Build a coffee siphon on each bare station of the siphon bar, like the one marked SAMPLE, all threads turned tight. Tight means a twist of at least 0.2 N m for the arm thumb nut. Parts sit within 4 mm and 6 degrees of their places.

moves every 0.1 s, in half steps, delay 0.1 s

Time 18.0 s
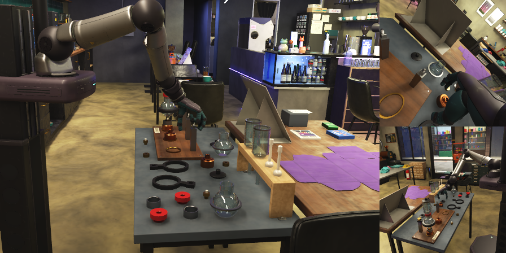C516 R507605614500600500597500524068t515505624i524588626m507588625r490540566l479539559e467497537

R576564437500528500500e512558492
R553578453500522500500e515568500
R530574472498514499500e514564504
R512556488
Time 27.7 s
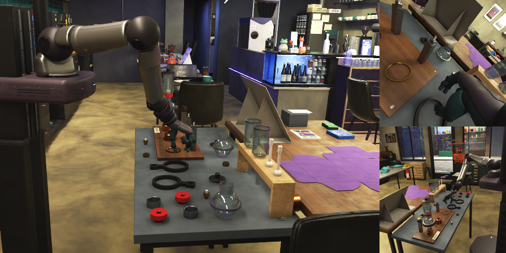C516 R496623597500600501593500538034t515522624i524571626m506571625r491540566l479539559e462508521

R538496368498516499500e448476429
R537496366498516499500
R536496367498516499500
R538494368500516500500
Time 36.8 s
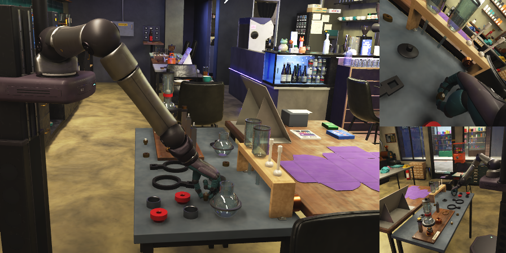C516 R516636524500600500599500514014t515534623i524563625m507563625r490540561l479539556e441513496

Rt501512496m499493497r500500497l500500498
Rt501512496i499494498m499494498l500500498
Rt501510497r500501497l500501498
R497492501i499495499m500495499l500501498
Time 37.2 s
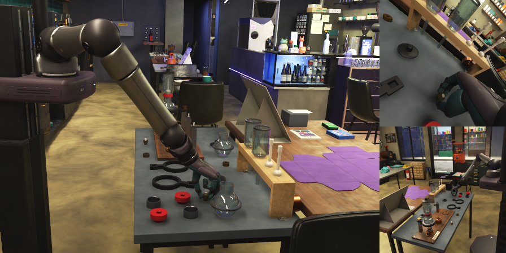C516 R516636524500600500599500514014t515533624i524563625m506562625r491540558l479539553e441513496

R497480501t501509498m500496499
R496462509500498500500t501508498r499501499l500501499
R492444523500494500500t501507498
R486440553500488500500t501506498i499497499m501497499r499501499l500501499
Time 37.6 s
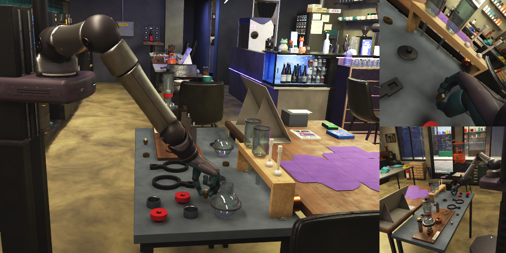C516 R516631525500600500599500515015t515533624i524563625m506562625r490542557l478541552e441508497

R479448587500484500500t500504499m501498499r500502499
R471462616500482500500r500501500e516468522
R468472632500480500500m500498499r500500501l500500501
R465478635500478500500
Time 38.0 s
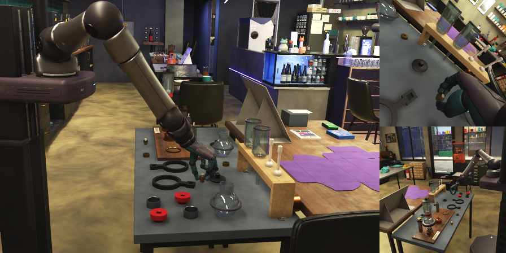C516 R512623541500600500597500524016t515532624i524563625m507562625r490543556l478541551e443501500

R466482638502476501500t501506498
R464486637502474501500l501500500
R464488637502474501500
R464488637501474498500t501508498i499496499m500496499e546502551
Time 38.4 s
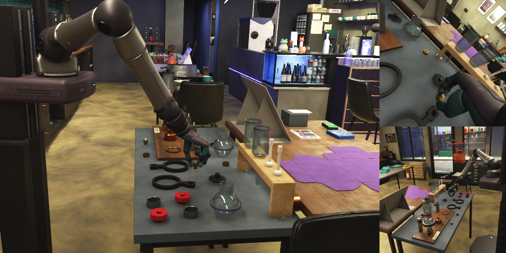C516 R507621564500600501593500538016t515532624i524563625m506563625r490542557l478541552e450499507

R466488638501472498500t501510497i499495498m500495498r500501499e545504552
R467488636501472498500i499494498l500500499e548504560
R464488637502470501500e549500572
R465488635500472500500t501511497e550498581
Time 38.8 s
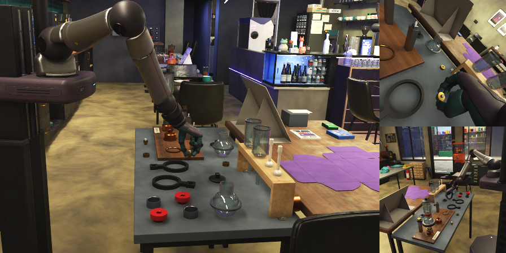C516 R501619587500600501585499552015t515533624i524563625m506562625r490543556l478541551e457500517

R464488637500470500500
R465488635501472498500
R465488635501472498500
R465488635503472499500e537496604
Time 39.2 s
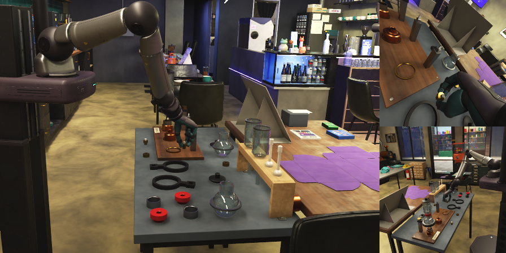C516 R496618609500600501576499565015t515533624i524563625m507562625r490543556l478541551e465499532

R464488637502472501500e532494606
R464486637500472500500e526494610
R467486636501474498500t501510497i499495499e520492614
R465486635501474498500t501509497e513492619
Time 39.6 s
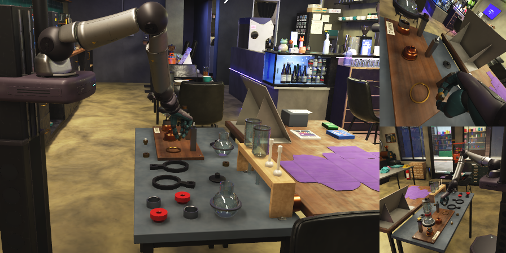C516 R490616632500600501564499577015t515533624i524563625m507562625r490543556l478541551e470498550

R465488635501476498500e507492623
R465490635501476498500t501509498
R465492635501478498500m500496499
R466496632503480499500
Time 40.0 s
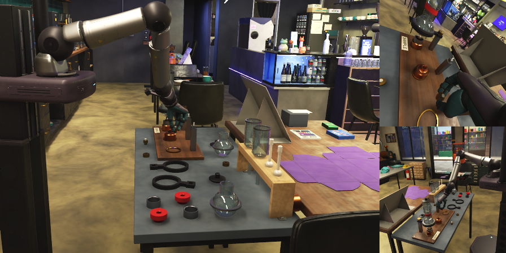C516 R485614655501600501553498585015t515533624i524563625m507562625r490543556l478541551e471496571

R466498627502484501500t501508498i499496499
R470504609502488501500t501507498i499497499m499497498
R476512584500492500500t501505498i500498499e478512584
R486516553t500504499m500498499l500500501
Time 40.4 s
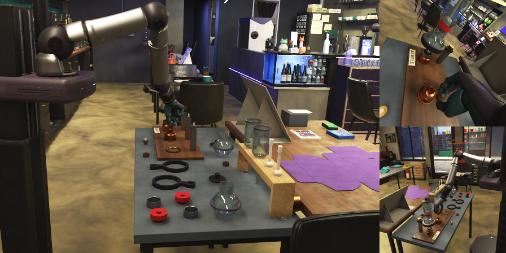C516 R480615675500600502546498589015t515533624i524564625m506562625r490543556l478541551e467496591

R492512527t500505498i500497499r500499501
R495506511t501509498i499495499m500496499
Rt501512496i499494498m500495498
Rt501512496i499493498r500501499l501500499
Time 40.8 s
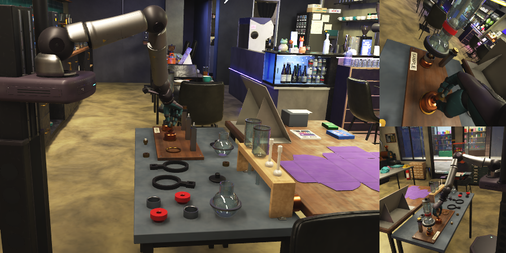C516 R479617678500600502545498589015t515533624i524563625m506562625r490542557l478541552e466498594

Rm500494498
Rt501511497
hold
hold
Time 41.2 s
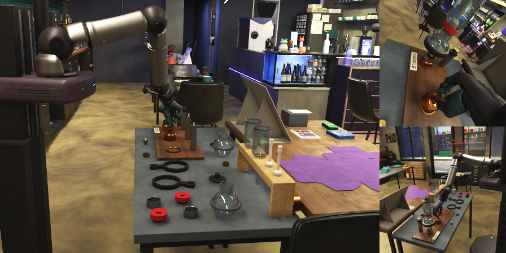C516 R479617678500600502545498589014t515533624i524563625m506562625r490543556l478541551e466498594

hold
Rt501509497i499495499m500496498
R498498495t501509498
Rt501508498i499496499m500497499
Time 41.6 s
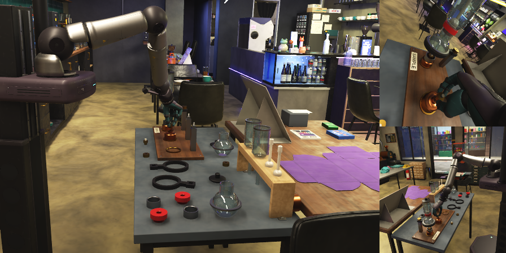C516 R479617678500600502545498589015t515533624i524563625m506562625r490543556l478541551e466499594

hold
Rt501507498
Rt501506498i499497499m500497499
Rt501505499l500500501
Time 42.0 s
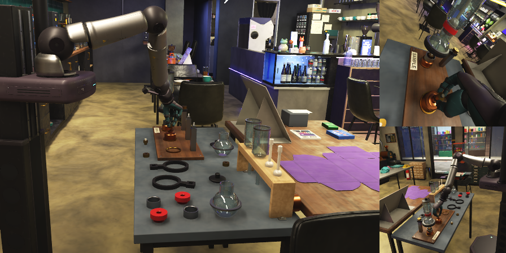C516 R479617678500600502545498589015t515533624i524563625m506562625r490543556l478541551e466499594

Rm500498499r500500501
R498500499t501506498m500497499
R500506500t501507498
R500512500
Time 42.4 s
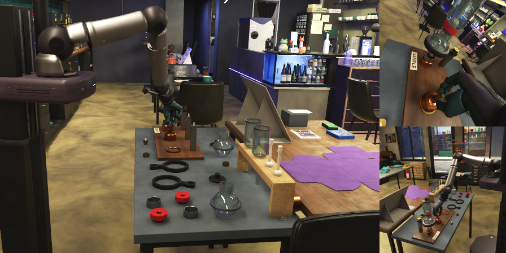C516 R479618678500600502545498589015t515532624i524563625m506562625r490543557l478541552e466499594

R499516497t500508498i499496499r500500499
R499514497i499495499l500500499
R499514497m500496499
R498512499t501508498
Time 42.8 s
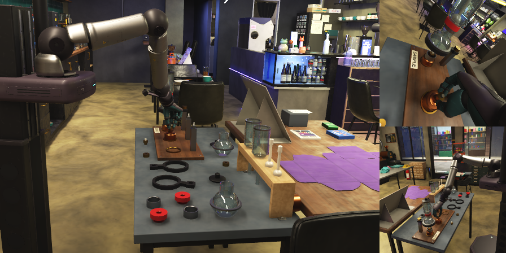C516 R480620678500600502545498589015t515533624i524563625m506562625r490543556l478541551e467502594

R498512499
R498508499t501504499i500498499m500498499
Rt499500500i500501500m500501500
Rt500498500i500502500m500503500
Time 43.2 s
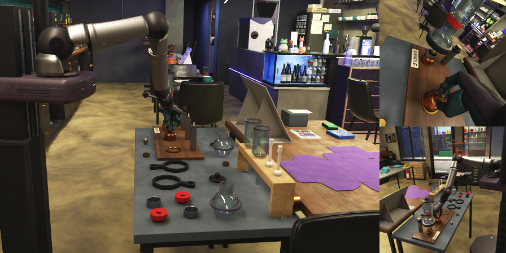C516 R480622678500600502545498589016t515532624i524564625m506563625r490543556l478541551e467504594

Rt500496500i500504500m500505500
Rt500494500i500506500m500506500r500499502l500500501
Rt500494500i500504500r500498504l501497503
Rr500499503l501498505
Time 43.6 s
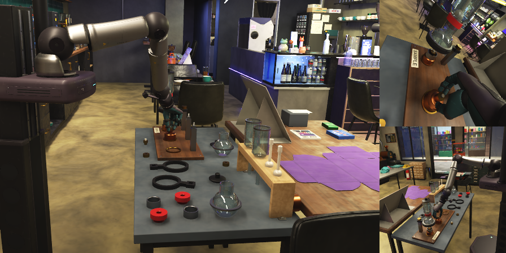C516 R480622678500600502545498589028t515526624i524569625m506569625r490542558l478540552e468504594

Rr500499506l501499503
Rl500500502
Rr500499505l500500502
Rr500500502
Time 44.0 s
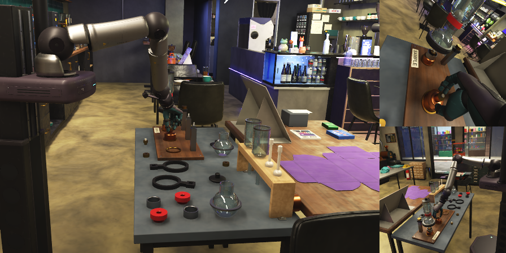C516 R480622678500600502545498589030t515524624i524569625m506570625r490540564l478539556e468504594

Rr500500502l500500502
hold
Rl501500502
R499494497t500493500i500506500m500506500
R497482497t500486500i500513500m500513500
R498464495i500512500m500512500
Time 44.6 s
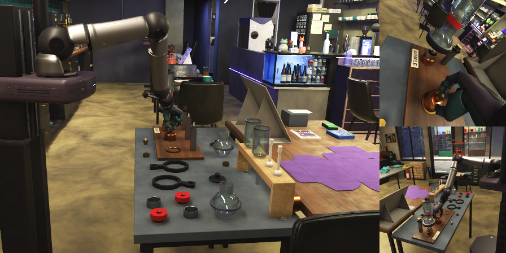C516 R480622678500600502545498589043t515518624i524576626m506576626r490540566l479539559e467503594

R499440487500506500500
R501426472500512500500
R507438433500520500500e502446440
R513460396500526500500
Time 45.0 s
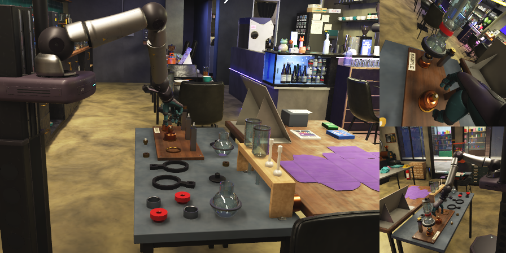C516 R480612674501600502550498587057t515511624i524583625m506583625r490540566l479539559e466493590

R517484368500532500500
R518496359500536500500
R517502357500540500500e515510380
R516506359500542500500e509512384
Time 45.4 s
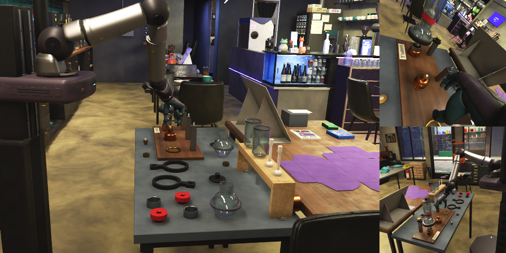C516 R483610652501600502566498575057t515510624i524583625m506583625r490540566l479539559e469492570

R517508357500544500500e503512383
R517510357500544500500e496512394
R517512357500546500500e490510397
R518512359500548500500e485510404
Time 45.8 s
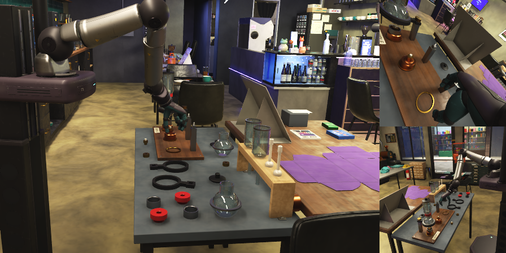C516 R486612628501600502583498556057t515510624i524583625m506583625r490540566l479539559e469494551

R517512361499548502500e481508409
R516510363499548502500e477506413
R516510365499548502500e474504419
R516510365500550500500e471504422
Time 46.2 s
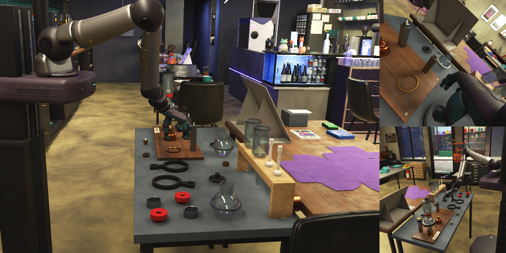C516 R490614606501600502595499531057t515510624i524583625m506583625r490540566l479539559e466495536

R515510367500550500500e469504425
R517510366498548499500e467502426
R517510368497548501500e465500435
R517512366499548502500e464500438
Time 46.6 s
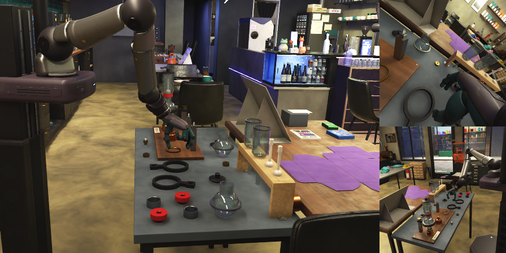C516 R493615583501600501600499503057t515510624i524583625m506583625r490540566l479539559e460496523

R517510366500548500500e462498442
R518510364500548500500e461496444
R517510361498548499500e460498447
R518510359499548502500e460498452
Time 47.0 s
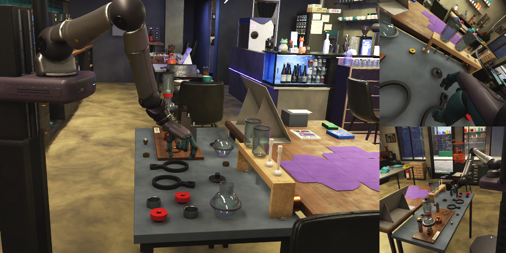C516 R496617561501600501597499475057t515510624i524583625m506583625r490540566l479539559e453495513

R518510359499548502500e461498454
R519510358500546500500
R518512359498544499500
R518514359498542499500e470502469
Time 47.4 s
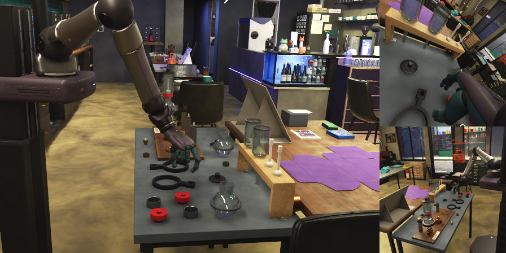C516 R499619537501600501587500451057t515510624i524583625m506583625r490540566l479539559e447495506

R518514359497540501500e472506470
R518516359499536502500
R516518363500534500500
R515522371500528500500
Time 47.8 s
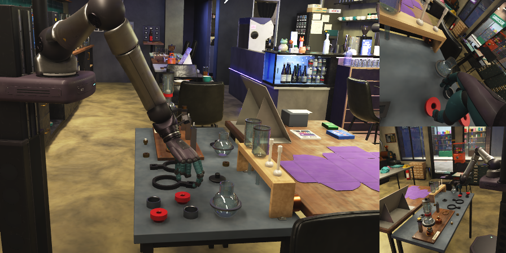C516 R502622514500600500574500433057t515510624i524583625m506583625r490540566l479539559e442496501

R513526396498520499500
R509528425498512499500e492528483
R505522459
R501514478
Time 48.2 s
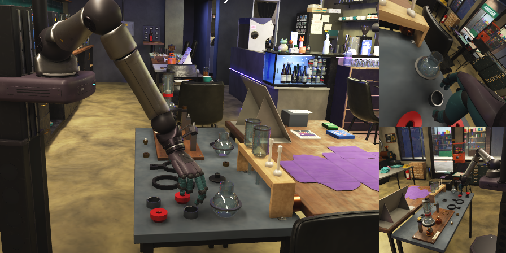C516 R504627499500600500567500426057t515510624i524583625m506583625r490540566l479539559e441500499

hold
hold
hold
hold
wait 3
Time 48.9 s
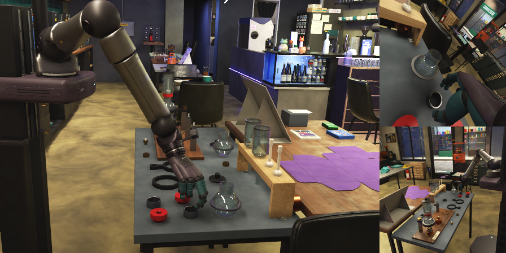C516 R504628498500600500567500426057t515510624i524583625m506583625r490540566l479539559e441501498

R498498504
hold
hold
R499500502
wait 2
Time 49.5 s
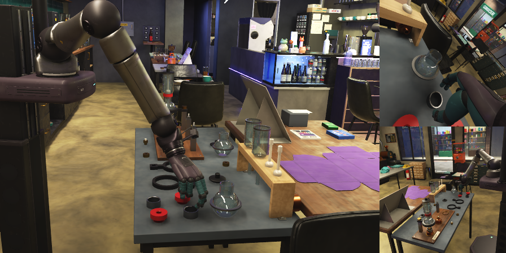C516 R504628499500600500567500426057t515510624i524583625m506583625r490540566l479539559e441501498

R499512502
R500526500502500501500
R500540500
R500542500
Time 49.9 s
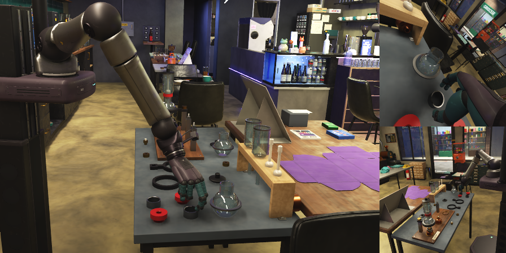C516 R504631498500600500567500426057t515510624i524583625m506583625r490540566l479539559e442504498

R497536501
R497526501
R497514501
hold
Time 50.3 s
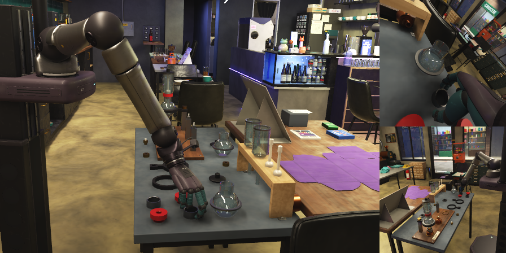C516 R504637499500600500567501426057t515510624i524583625m506583625r490540566l479539559e443509498

hold
Rt500502500m500499500
Rt501507500i500497500m500497499r500500499
Rt500503500m500497500
Rt500507500i500496500m500496500
